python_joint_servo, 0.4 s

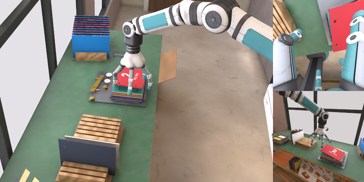R joints 30 70 52 6 65 125, 661 -313 155, -7 15 -99, -92 -39 0, 142, tips 0 -79 147, 113 -36 129, 47 64 147, -47 64 147, -112 -37 130. Torso joints 841. Base. Camera 462 920 1076, 11 -78 -61, -98 -19 6
arm.servo_j([0.516, 1.230, 0.907, 0.107, 1.138, 2.175])
arm.gripper.move(0.142)
arm.move_thumb(0.000, -0.079, 0.147)
arm.move_index(0.113, -0.036, 0.129)
arm.move_middle(0.047, 0.064, 0.147)
arm.move_ring(-0.047, 0.064, 0.147)
arm.move_little(-0.112, -0.037, 0.130)
torso.move(0.841)
base.move(0.000, 0.000, 0.000)

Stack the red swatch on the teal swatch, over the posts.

arm.servo_j([0.635, 1.377, 0.666, 0.117, 1.225, 2.339])
arm.gripper.move(0.158)
arm.move_thumb(0.000, -0.090, 0.147)
arm.move_index(0.112, -0.036, 0.129)
arm.move_middle(0.053, 0.073, 0.147)
arm.move_ring(-0.053, 0.073, 0.147)
arm.move_little(-0.113, -0.037, 0.129)
